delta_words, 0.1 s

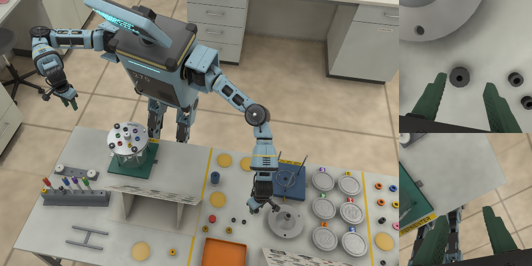R -618 1229 1056, 1 100 1, -89 1 45, 44. L 271 1490 643, -1 100 -1, -83 -1 -56, 48. Base. Camera 1539, 0 81 59, 100 0 0

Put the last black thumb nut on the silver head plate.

R right 0 L near 1 tipaway 0 B500500500
